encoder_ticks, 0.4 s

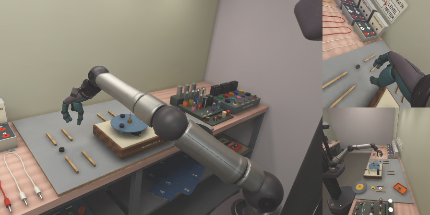R joints -40 60 -62 41 64 62 -24, 735 291 151, 0 -1 -100, 90 44 0, 33, tips 15 23 124, 23 71 126, 6 71 126, -10 40 66, -21 39 60. Torso joints 592. Base. Camera -115 644 637, 65 -64 -41, -66 -74 11
1588,2730,1347,2513,2774,2750,1778,33,15,23,124,23,71,126,6,71,126,-10,40,66,-21,39,60,592,0,0,2048

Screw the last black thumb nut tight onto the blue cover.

1582,2824,1376,2456,2768,2679,1848,34,15,22,124,23,71,126,6,71,126,-10,40,66,-21,39,59,592,0,0,2048
